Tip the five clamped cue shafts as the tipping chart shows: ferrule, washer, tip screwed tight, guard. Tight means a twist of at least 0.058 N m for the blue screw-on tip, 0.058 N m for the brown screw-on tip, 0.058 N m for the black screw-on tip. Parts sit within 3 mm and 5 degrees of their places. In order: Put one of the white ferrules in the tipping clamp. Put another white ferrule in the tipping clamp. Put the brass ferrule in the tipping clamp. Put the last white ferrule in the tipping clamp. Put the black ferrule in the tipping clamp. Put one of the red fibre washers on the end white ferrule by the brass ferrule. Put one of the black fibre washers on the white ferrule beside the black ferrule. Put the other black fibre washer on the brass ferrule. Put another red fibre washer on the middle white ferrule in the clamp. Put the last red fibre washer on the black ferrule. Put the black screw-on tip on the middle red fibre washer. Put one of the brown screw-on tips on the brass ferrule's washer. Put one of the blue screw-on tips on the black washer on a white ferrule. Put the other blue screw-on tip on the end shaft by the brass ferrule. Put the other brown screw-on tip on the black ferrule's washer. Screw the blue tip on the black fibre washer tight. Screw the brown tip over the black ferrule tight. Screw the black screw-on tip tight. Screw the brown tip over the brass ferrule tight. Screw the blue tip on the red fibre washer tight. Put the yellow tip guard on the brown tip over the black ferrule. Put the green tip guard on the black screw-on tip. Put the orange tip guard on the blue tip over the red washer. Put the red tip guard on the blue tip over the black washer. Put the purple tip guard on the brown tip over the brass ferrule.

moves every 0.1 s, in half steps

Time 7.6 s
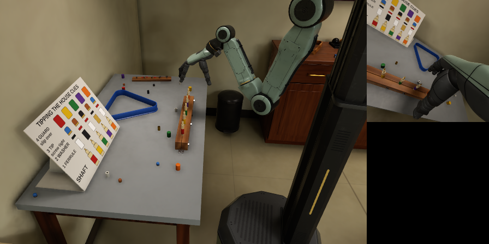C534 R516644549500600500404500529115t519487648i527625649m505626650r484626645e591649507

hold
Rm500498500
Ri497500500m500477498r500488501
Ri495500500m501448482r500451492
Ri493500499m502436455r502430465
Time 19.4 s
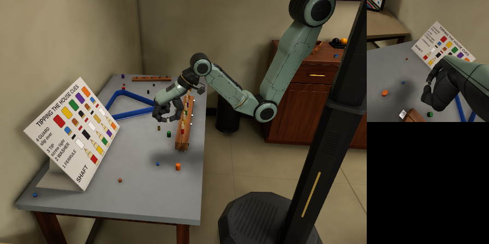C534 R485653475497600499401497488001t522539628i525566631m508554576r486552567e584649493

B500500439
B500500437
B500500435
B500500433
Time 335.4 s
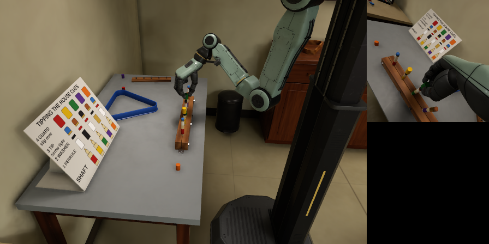C534 R505655534500600500405500469009t519541648i531570650m508568649r486552567e584636491

R500502500
hold
hold
R497504500
R496510502
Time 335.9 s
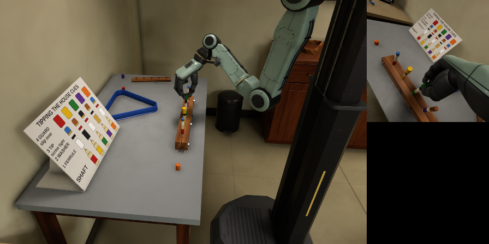C534 R505656534500600500405500469009t519541648i531570650m508568649r486552567e584636491

R497512500
R500512500
R500516500
R500518500
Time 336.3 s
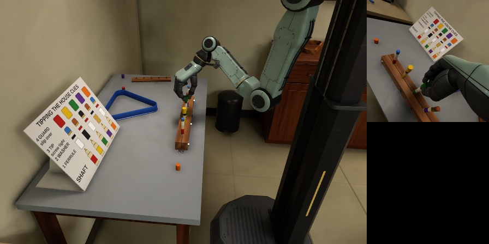C534 R505659534500600500405500469009t519541648i531570650m508568649r486552567e585636490

R500518500
R500516500
R500512500
R500510500
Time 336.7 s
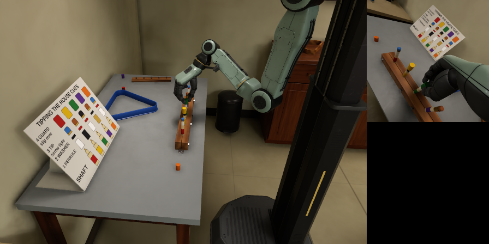C534 R504662534500600500405500469009t519541648i531570650m508568650r486552567e586636489

hold
hold
hold
R500502500t500506498i500496499m500498499
Rt500502500i500499500m500499500
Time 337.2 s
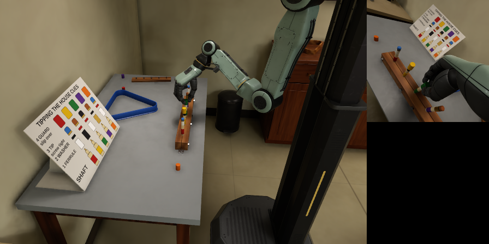C534 R504663534500600500405500469009t519541648i531570650m508567649r486552567e586636489

Rt500499500i500501500m500501500
hold
Rt500499500i500501500m500501500
R501502498t500499500i500501500m500501500
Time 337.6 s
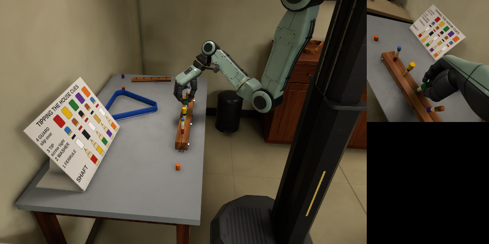C534 R504663534500600500405500469012t519539649i531572650m508569650r486552567e586636489

Rt500497500i500503500m500504500
R500498500t500493500i500507500m500510500r500498504
R500484497t500493500i500508500m500511500r500497507
R499470492r500497509
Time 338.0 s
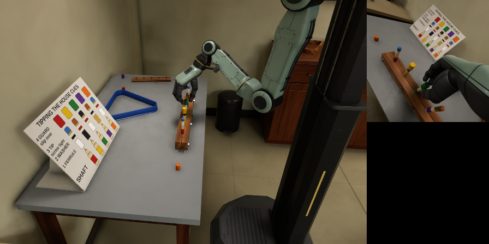C534 R505662534500600500405500469025t519533649i531578650m508578650r486550571e586636489

R497460470500502500500r500499507
R494460446500506500500t501500500r500500505
R495474422500512500500r500500503
R492488405497516500500
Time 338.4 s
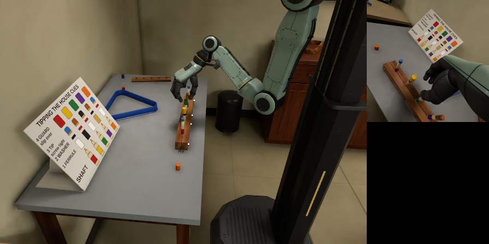C534 R504654523500600501404500474030t519531649i531581650m508581650r486549579e589637485

R492498403497520500500
R494502406500522500500
R494504414499522502500r500500501
R493504421499522502500
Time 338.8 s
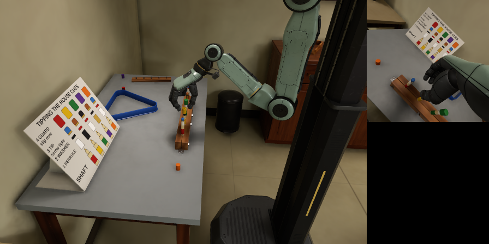C534 R502654502500600501401500490030t520532649i531581650m508581650r486548579e600637477

R494504426499522502500
R493502428499522502500
R493502431499522502500
R495500432499522502500
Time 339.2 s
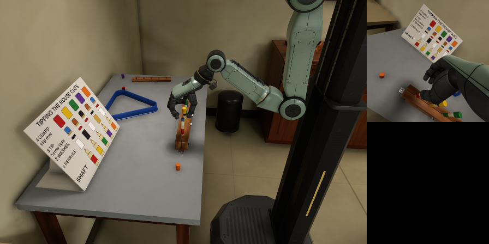C534 R501655486500600501400500507030t520532649i531581650m508581650r486548580e607636478

R494498434499522502500
R492496433497522500500
R492496433498522499500
R492494430498522499500
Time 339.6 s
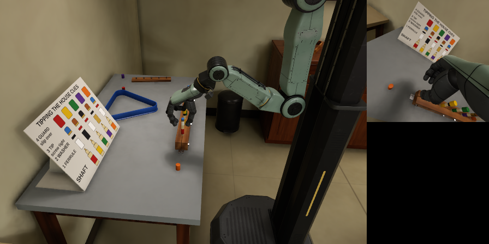C534 R499654471500600501403500525030t520532649i531581650m508581650r486548580e605636482

R490490426498522499500
R490506429498522499500
R489540433500524500500
R491570444500524500500
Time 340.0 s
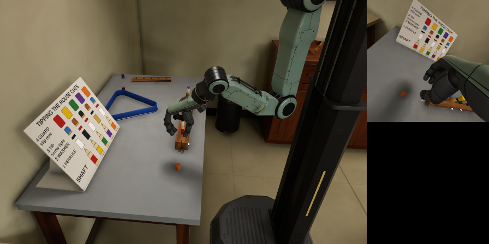C534 R497657455500600501409500542030t520532649i531581650m508581650r486548580e596637481

R494590464497522500500
R497592480497518500500
R500580493498512499500
R500562497500506500500
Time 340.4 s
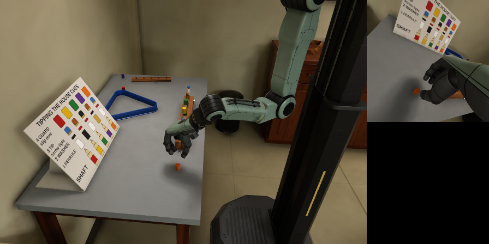C534 R496674450500600500415500553030t520532649i531581650m508581650r486548580e596637481

R501542498499502502500
R501526498499502502500
R500514500
R500506500
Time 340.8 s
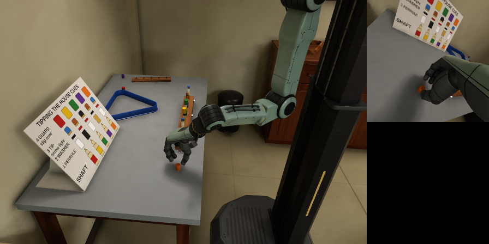C534 R496683449500600500417500556030t520532649i531581650m508581650r486548580e597637481

hold
hold
R500500503
hold
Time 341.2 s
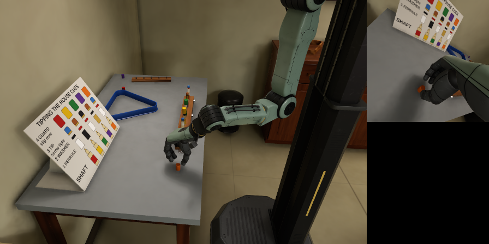C534 R496683450500600500417500556030t520532649i531581650m508581650r486548580e597637481

hold
R500500497
R501510498
R502530501
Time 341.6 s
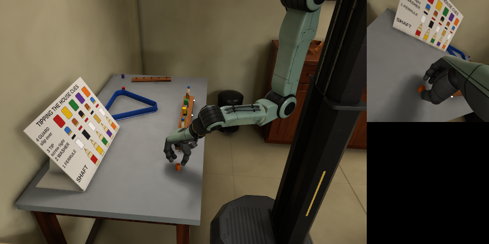C534 R497684449500600500417500556030t520532649i531581650m508581650r486548580e597637481

R502538501
R502528501
R500514500
R500506500
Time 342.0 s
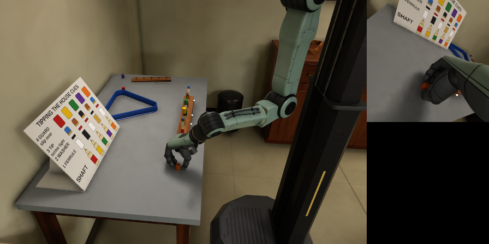C534 R497690450500600500417500556030t520532649i531581650m508581650r486548580e598637482

R500502500
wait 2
Rt500501500i500499500m500499500
Rt500505500i500495500m500496500
hold
